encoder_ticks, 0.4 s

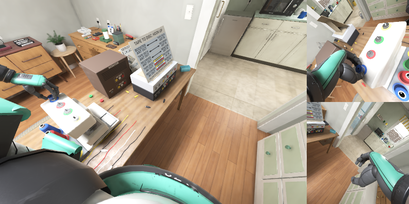R joints 93 113 -47 128 103 -81 20, 314 -398 544, 14 0 -99, 99 0 14, 44, tips 16 17 125, 24 76 125, 6 76 125, -10 40 66, -21 39 59. L joints 89 108 -98 68 132 -80 -93, 247 657 264, -1 1 -100, -70 71 1, 26, tips 17 -26 124, 24 -65 126, 6 -68 126, -10 -43 56, -22 -42 51. Torso joints 332. Base. Head 20 48. Camera 93 27 644, 59 23 -77, 34 -94 -2
3107,3336,1510,3508,3220,1131,2275,44,16,17,125,24,76,125,6,76,125,-10,40,66,-21,39,59,3064,3279,933,2822,3551,1140,990,26,17,-26,124,24,-65,126,6,-68,126,-10,-43,56,-22,-42,51,332,0,0,2048,2276,2594

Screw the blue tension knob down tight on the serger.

3108,3337,1510,3508,3220,1131,2275,44,16,17,125,24,76,125,6,76,125,-10,41,65,-21,39,59,3060,3298,937,2848,3549,1173,1035,30,17,-24,124,24,-67,125,6,-70,126,-10,-43,55,-21,-41,51,332,0,0,2048,2276,2594
